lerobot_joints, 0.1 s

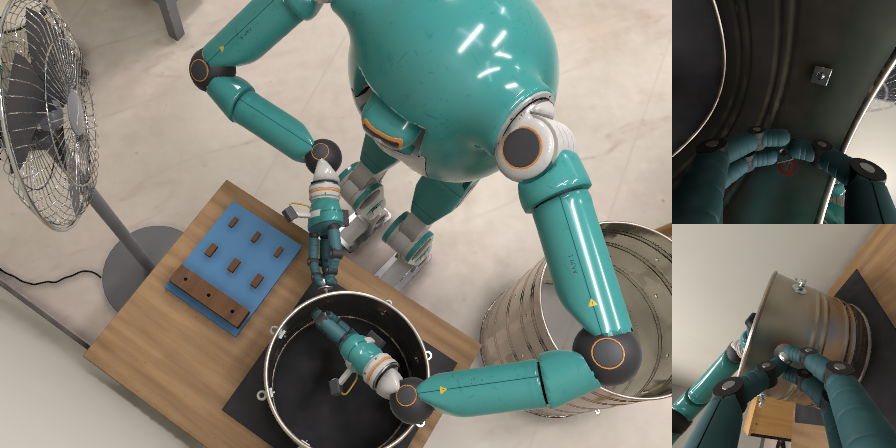R joints 62 34 -77 125 147 51 55, 405 130 139, 64 76 -10, 25 -32 -91, 0, tips 0 -4 145, 12 8 148, -12 3 145. L joints 67 82 -67 101 -18 48 -88, 460 168 126, 1 -92 -40, 24 -38 89, 4, tips 0 13 129, 12 -3 129, -12 -13 131. Torso joints 421. Base. Camera 644 344 1253, -27 -24 -93, -74 68 4
{"right_j1.pos": 62.0, "right_j2.pos": 34.3, "right_j3.pos": -77.1, "right_j4.pos": 125.4, "right_j5.pos": 146.5, "right_j6.pos": 51.2, "right_j7.pos": 55.2, "right_grip.pos": 0, "right_thumb_x.pos": 0.0, "right_thumb_y.pos": -4.3, "right_thumb_z.pos": 144.9, "right_index_x.pos": 11.5, "right_index_y.pos": 7.8, "right_index_z.pos": 147.7, "right_middle_x.pos": -11.5, "right_middle_y.pos": 2.7, "right_middle_z.pos": 145.3, "left_j1.pos": 67.2, "left_j2.pos": 81.9, "left_j3.pos": -67.2, "left_j4.pos": 100.7, "left_j5.pos": -18.5, "left_j6.pos": 47.9, "left_j7.pos": -87.7, "left_grip.pos": 3, "left_thumb_x.pos": 0.0, "left_thumb_y.pos": 12.9, "left_thumb_z.pos": 129.5, "left_index_x.pos": 11.5, "left_index_y.pos": -2.9, "left_index_z.pos": 128.5, "left_middle_x.pos": -11.5, "left_middle_y.pos": -13.2, "left_middle_z.pos": 131.5, "t1.pos": 421.1, "forward.pos": 0.0, "left.pos": 0.0, "turn_left.pos": 0.0}

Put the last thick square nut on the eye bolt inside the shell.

{"right_j1.pos": 63.3, "right_j2.pos": 33.8, "right_j3.pos": -77.1, "right_j4.pos": 125.0, "right_j5.pos": 148.6, "right_j6.pos": 51.7, "right_j7.pos": 54.4, "right_grip.pos": 0, "right_thumb_x.pos": 0.0, "right_thumb_y.pos": 0.8, "right_thumb_z.pos": 142.5, "right_index_x.pos": 11.5, "right_index_y.pos": -2.2, "right_index_z.pos": 143.7, "right_middle_x.pos": -11.5, "right_middle_y.pos": 1.4, "right_middle_z.pos": 144.7, "left_j1.pos": 67.2, "left_j2.pos": 81.9, "left_j3.pos": -67.2, "left_j4.pos": 100.9, "left_j5.pos": -18.6, "left_j6.pos": 47.7, "left_j7.pos": -87.6, "left_grip.pos": 0, "left_thumb_x.pos": 0.0, "left_thumb_y.pos": 9.1, "left_thumb_z.pos": 127.1, "left_index_x.pos": 11.5, "left_index_y.pos": -3.4, "left_index_z.pos": 128.6, "left_middle_x.pos": -11.5, "left_middle_y.pos": -5.1, "left_middle_z.pos": 127.1, "t1.pos": 421.1, "forward.pos": 0.0, "left.pos": 0.0, "turn_left.pos": 0.0}
